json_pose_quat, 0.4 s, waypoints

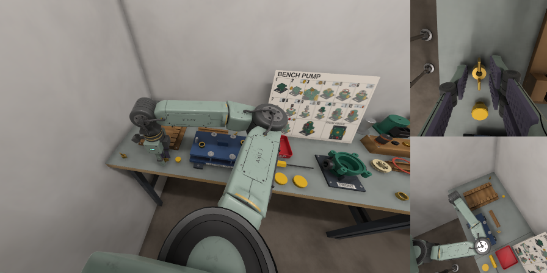R 526 242 21, 0 0 -100, 99 11 0, 29. Base. Camera 234 13 519, 66 11 -74, 16 -99 0
{"arm": {"position": [0.526, 0.242, 0.021], "rotation": [0.001, 0.669, 0.743, 0.001], "gripper": 0.029}, "base": [0.000, 0.000, 0.000]}

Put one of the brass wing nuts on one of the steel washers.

{"arm": {"rotation": [0.001, 0.666, 0.746, 0.000], "gripper": 0.008}}
